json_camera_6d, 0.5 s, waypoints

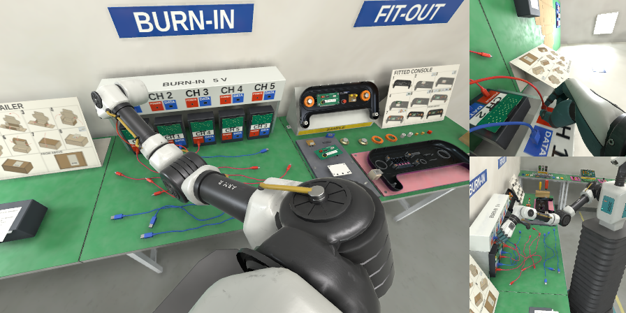R -443 -159 712, -25 -7 96, -94 25 -23, 1, tips 17 36 124, 16 59 125, 7 45 63, -10 43 56, -22 42 51. Base. Head -49 49. Camera 688, 2 -65 -76
{"arm": {"position": [-0.443, -0.159, 0.712], "rotation": [0.222, 0.966, 0.133, -0.942, 0.248, -0.228], "gripper": 0.001, "thumb": [0.017, 0.036, 0.124], "index": [0.016, 0.059, 0.125], "middle": [0.007, 0.045, 0.063], "ring": [-0.010, 0.043, 0.056], "little": [-0.022, 0.042, 0.051]}, "base": [0.000, 0.000, 0.000], "head": [-0.851, 0.848]}

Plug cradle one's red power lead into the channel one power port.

{"arm": {"position": [-0.442, -0.162, 0.716], "rotation": [0.222, 0.966, 0.136, -0.942, 0.248, -0.227], "gripper": 0.000, "thumb": [0.016, 0.051, 0.119], "index": [0.019, 0.043, 0.119], "middle": [0.007, 0.045, 0.062], "ring": [-0.010, 0.043, 0.056], "little": [-0.021, 0.041, 0.051]}, "base": [0.000, 0.000, 0.000], "head": [-0.851, 0.849]}
